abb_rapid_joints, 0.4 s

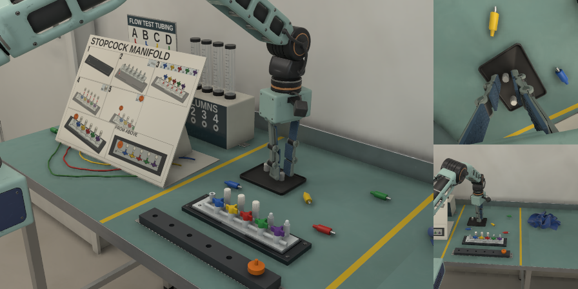R joints 24 62 15 64 -17 57 -79, 642 -175 33, -1 0 -100, -95 31 1, 25. Torso joints 347. Base. Camera -179 -740 520, 67 62 -40, 68 -73 -1
MoveAbsJ [23.8,62.0,15.3,63.9,-16.6,56.5,-78.8], vmax, fine, tool0;
g_MoveTo 24.9;
Set_torso [346.5];
Set_base [0.0,0.0,0.0];

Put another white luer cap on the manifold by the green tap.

MoveAbsJ [23.7,62.1,15.3,63.7,-16.6,56.5,-78.8], vmax, fine, tool0;
g_MoveTo 0.0;
